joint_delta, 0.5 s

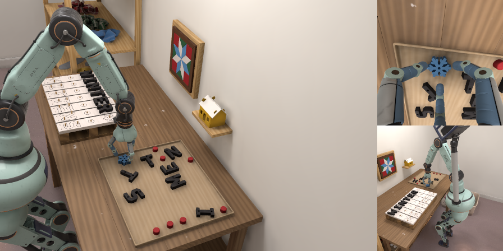R joints 16 21 124 6 26 3, 360 -107 49, 0 0 -100, 91 -41 0, 57, tips 0 -37 146, 32 18 146, -32 18 146. Torso joints 246. Base. Camera -41 -1250 1077, 42 70 -58, 88 -46 9

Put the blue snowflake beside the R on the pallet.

R499532504508464492493t500501501i498500501m501499501
